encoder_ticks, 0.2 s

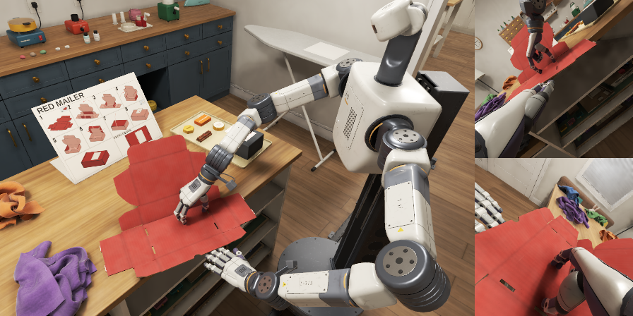R joints 63 2 -81 68 40 -56 38, 606 135 837, 1 0 -100, 83 56 0, 65, tips 11 7 124, 23 87 125, 7 87 125, -10 40 64, -21 39 57. L joints 81 75 -127 97 6 17 60, 469 338 788, 17 -19 -97, -65 72 -26, 27, tips 56 -103 74, 27 -141 99, 4 -151 105, -17 -145 98, -40 -123 85. Torso joints 704. Base. Camera 512 856 1683, -4 -77 -63, -100 1 5
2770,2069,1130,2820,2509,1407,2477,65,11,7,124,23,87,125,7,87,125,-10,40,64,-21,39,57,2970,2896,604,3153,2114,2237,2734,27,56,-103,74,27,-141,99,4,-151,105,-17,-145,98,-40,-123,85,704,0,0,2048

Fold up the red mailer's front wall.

2757,2071,1124,2810,2499,1425,2481,50,16,11,124,23,86,125,7,87,125,-10,40,61,-20,39,55,3074,2885,546,3198,2017,2203,2872,30,56,-103,74,27,-143,97,5,-152,103,-17,-145,98,-40,-123,85,702,0,0,2048
